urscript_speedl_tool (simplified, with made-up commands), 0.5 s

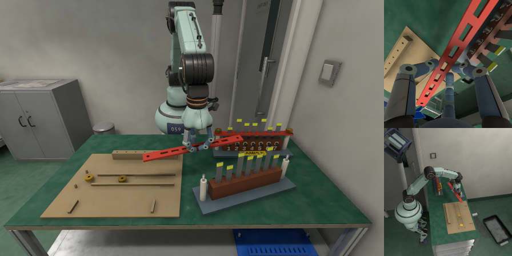R 15 328 490, 0 100 7, 28 7 -96, 24, tips 0 -29 147, 11 11 144, -11 11 144. Base. Camera 493, 0 47 88, 100 0 0

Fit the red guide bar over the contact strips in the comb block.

speedl(in_tool([0.191, 0.100, -0.069, -0.13, 0.03, 0.03]), a=5)
rq_move(239)
set_thumb([0.000, 0.000, 0.000])
set_index([0.000, 0.000, 0.000])
set_middle([-0.002, -0.001, 0.000])
set_base([0.000, 0.000, 0.000])
